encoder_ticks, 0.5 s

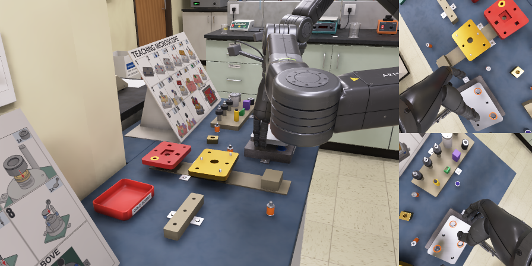R joints 138 20 -138 111 121 -51 156, 437 -74 99, 8 62 -78, 0 -79 -62, 35, tips 15 22 124, 21 72 125, 4 73 125, -13 73 122, -27 75 109. L joints 90 34 -78 110 86 -98 168, 438 70 99, 8 -61 -79, 0 -79 62, 96, tips 15 11 123, 24 -104 125, 6 -105 126, -10 -40 70, -21 -38 65. Torso joints 255. Base. Camera 265 906 439, 36 -84 -40, -92 -38 -2
3613,2276,474,3311,3428,1469,3827,35,15,22,124,21,72,125,4,73,125,-13,73,122,-27,75,109,3071,2434,1155,3300,3031,934,3960,96,15,11,123,24,-104,125,6,-105,126,-10,-40,70,-21,-38,65,255,0,0,2048

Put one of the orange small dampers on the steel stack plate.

3589,2336,527,3304,3372,1373,3709,35,15,22,124,21,71,125,4,73,125,-12,72,121,-27,75,109,3087,2407,1134,3245,3016,914,3755,75,15,-5,124,24,-91,125,6,-93,125,-10,-41,67,-21,-39,60,254,0,0,2048
